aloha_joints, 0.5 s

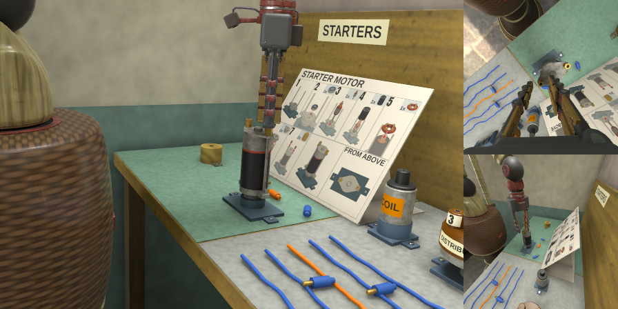R joints 8 -3 38 104 0 41 24, 485 -60 204, 0 0 -100, 52 85 0, 36. Torso joints 276. Camera 61 -741 347, 44 86 -27, 90 -44 6
[0.135, -0.052, 0.667, 1.813, 0.004, 0.707, 0.414, 0.28, 0.276]

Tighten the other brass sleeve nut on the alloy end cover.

[0.084, -0.065, 0.651, 1.816, 0.013, 0.740, -0.124, 0.22, 0.276]
